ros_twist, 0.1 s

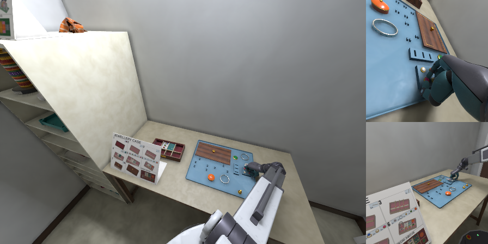R 410 -457 21, -1 0 -100, 94 35 -1, 0, tips 18 35 104, 19 59 104, 7 32 75, -8 28 68, -16 30 59. Base. Camera 36 150 934, 76 -17 -63, -22 -98 0

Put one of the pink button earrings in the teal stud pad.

twist: {linear: {x: -0.009, y: 0.002, z: 0.027}, angular: {x: 0.00, y: 0.00, z: 0.00}}
gripper: {position: 0.000}
thumb: {thumb_x: 0.000, thumb_y: 0.000, thumb_z: 0.000}
index: {index_x: 0.004, index_y: 0.009, index_z: 0.006}
middle: {middle_x: 0.000, middle_y: 0.004, middle_z: -0.014}
ring: {ring_x: 0.002, ring_y: 0.004, ring_z: -0.019}
little: {little_x: 0.000, little_y: 0.000, little_z: 0.000}
cmd_vel: {linear: {x: 0.000, y: 0.000}, angular: {z: 0.00}}
